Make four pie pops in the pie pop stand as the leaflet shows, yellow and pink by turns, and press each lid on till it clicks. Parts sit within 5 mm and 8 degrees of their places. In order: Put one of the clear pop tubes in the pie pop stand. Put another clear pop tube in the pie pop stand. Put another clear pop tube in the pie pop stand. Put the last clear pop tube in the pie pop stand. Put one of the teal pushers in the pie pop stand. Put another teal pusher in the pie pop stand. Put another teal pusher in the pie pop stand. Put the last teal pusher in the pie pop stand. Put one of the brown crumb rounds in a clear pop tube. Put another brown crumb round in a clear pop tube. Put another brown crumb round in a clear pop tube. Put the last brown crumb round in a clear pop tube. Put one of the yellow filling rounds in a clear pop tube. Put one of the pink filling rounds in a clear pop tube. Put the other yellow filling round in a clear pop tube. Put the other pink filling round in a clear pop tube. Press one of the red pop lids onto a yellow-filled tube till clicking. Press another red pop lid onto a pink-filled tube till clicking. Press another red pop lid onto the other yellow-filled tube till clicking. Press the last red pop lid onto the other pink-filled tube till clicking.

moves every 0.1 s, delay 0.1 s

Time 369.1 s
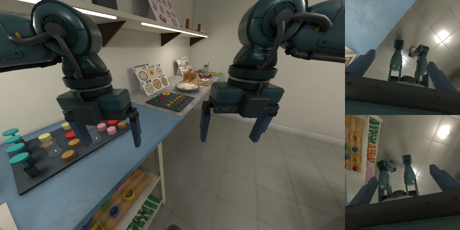C531 R532550299499600500600501500110e603507277 L464553297500600499600500500110e392511278 E500531

B504498500
B504498500
B504498500
B504498500
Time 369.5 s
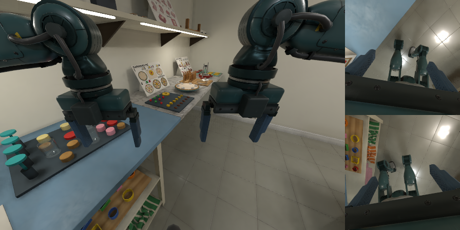C531 R532550299499600500600501500110e603507277 L464553297500600499600500500110e392511278 E500531

B505498500
B505497500
B505497500
B505497500
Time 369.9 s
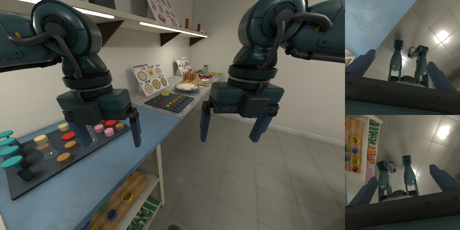C531 R532550299499600500600501500110e604507277 L464553297500600499600500500110e392511278 E500531

B505498500
B505497500
B505497500
B505497500
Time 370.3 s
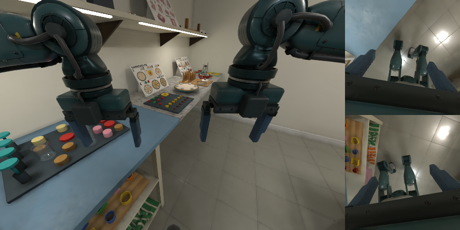C531 R532550299499600500600501500110e604507277 L464553297500600499600500500110e392511278 E500531

B505498500
B505498500
B505497500
B505497500
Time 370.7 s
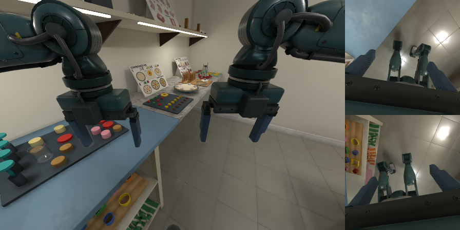C531 R532550299499600500600501500110e604507277 L464553297500600499600500500110e392511278 E500531

B504497500
B504498500
B504498500
B505498500
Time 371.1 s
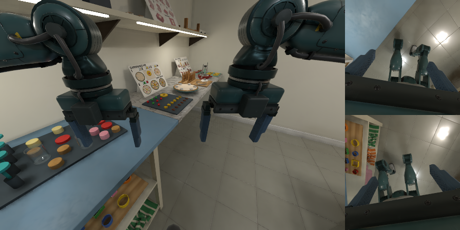C531 R532550299499600500600501500110e603507277 L464553297500600499600500500110e392511278 E500531

B504498500
B504498500
B503498500
B503498500
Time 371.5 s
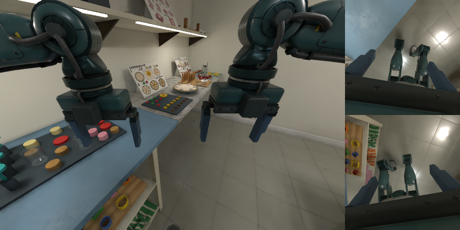C531 R532550299499600500600501500110e604507277 L464553297500600499600500500110e392511278 E500531

B503498500
B503498500
B503499500
hold
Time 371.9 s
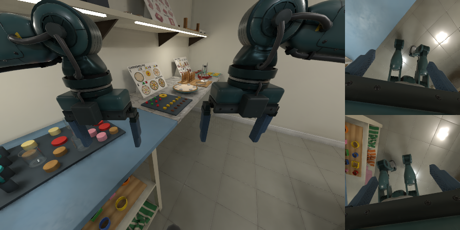C531 R532550299499600500600501500110e603507277 L464553297500600499600500500110e392511278 E500531

B502499500
hold
hold
B501500500
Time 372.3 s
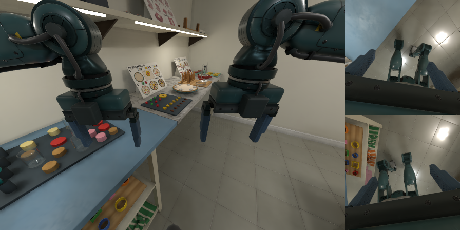C531 R532550299499600500600501500110e603507277 L464553297500600499600500500110e392511278 E500531

hold
B504498500
B513492500
B526485500
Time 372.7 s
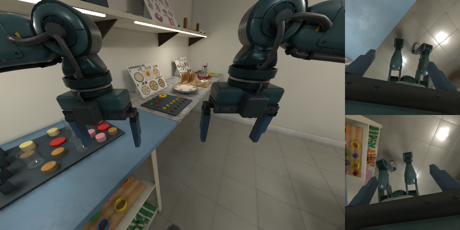C531 R532550299499600500600501500110e604508278 L464553297501600500600499500110e392511279 E500531

B539478500
B549474501
B552472501
B550473500
